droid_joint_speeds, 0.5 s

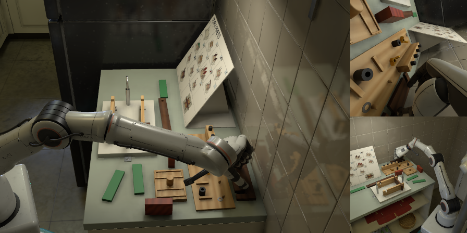R joints 32 45 56 29 77 -154, 810 -276 33, 54 -17 -82, 31 95 1, 39, tips 22 25 177, 21 108 178, 9 62 106, -14 57 94, -30 55 84. Torso joints 350. Base. Camera 239 -964 950, 34 70 -62, 91 -41 3

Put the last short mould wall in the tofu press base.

[0.14, 0.03, -0.04, 0.01, 0.09, -0.19, 0.69, 0.000, 0.000, 0.000, 0.000, 0.000, 0.000, 0.000, 0.000, 0.000, 0.000, 0.000, 0.000, 0.000, 0.000, 0.000, 0.000, 0.000, 0.000, 0.000]
